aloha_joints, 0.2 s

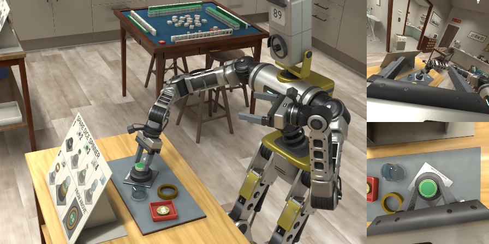R joints 60 44 -63 94 -125 81 46, 541 -233 75, 35 0 -94, -3 -100 -1, 54. L joints 48 32 13 122 -83 84 3, 399 171 467, 44 -90 -7, -89 -44 13, 110. Torso joints 401. Base. Camera 1347 1124 1155, -52 -70 -49, -81 58 3
[0.832, 0.554, 0.221, 2.133, -1.453, 1.464, 0.055, 1.00, 1.041, 0.776, -1.105, 1.648, -2.184, 1.416, 0.805, 0.49, 0.401, 0.000, 0.000, 0.000]

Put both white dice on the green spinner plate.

[0.832, 0.554, 0.221, 2.134, -1.453, 1.464, 0.055, 1.00, 1.059, 0.787, -1.094, 1.668, -2.166, 1.444, 0.806, 0.49, 0.401, 0.000, 0.000, 0.000]
